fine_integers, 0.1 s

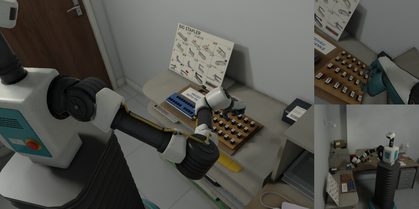R 395 -549 142, 5 2 -100, 82 -57 3, 17, tips 15 24 124, 16 68 125, 6 43 74, -10 40 66, -21 39 59. Base. Camera -411 -565 965, 68 30 -67, 26 -95 -15
39549,-54899,14232,27805,14502,845,1667,1518,2426,12368,1552,6838,12474,596,4348,7411,-1013,4030,6607,-2109,3886,5946,0,0,0

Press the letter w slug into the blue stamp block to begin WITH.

37479,-55654,11930,27896,14407,504,1938,1514,2295,12398,1535,7104,12492,592,4394,7478,-1019,4048,6599,-2159,3856,6005,-14,-4,-2
